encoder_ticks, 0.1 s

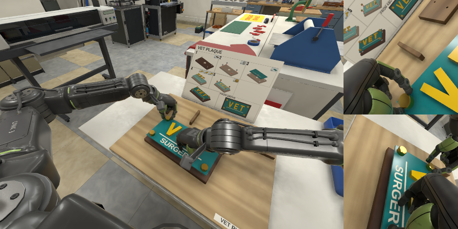R joints 92 16 -101 116 58 -53 51, 359 95 71, 1 0 -100, 49 87 0, 20, tips 15 23 124, 15 71 125, 6 44 75, -10 40 66, -21 39 60. L joints 75 63 -79 110 70 -55 22, 496 229 77, 0 1 -100, -87 49 0, 4, tips 1 -32 124, 30 -58 125, 7 -45 70, -10 -41 62, -22 -40 56. Torso joints 406. Base. Camera 94 33 528, 65 29 -70, 40 -92 0
3093,2235,896,3370,2707,1443,2629,20,15,23,124,15,71,125,6,44,75,-10,40,66,-21,39,60,2901,2761,1147,3302,2840,1419,2294,4,1,-32,124,30,-58,125,7,-45,70,-10,-41,62,-22,-40,56,406,0,0,2048

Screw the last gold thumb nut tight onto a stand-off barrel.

3073,2235,883,3367,2676,1449,2638,21,17,25,125,15,75,126,6,44,75,-10,40,67,-21,39,60,2901,2760,1147,3299,2842,1420,2291,10,4,-28,124,27,-64,125,7,-45,69,-10,-41,61,-22,-40,56,405,0,0,2048
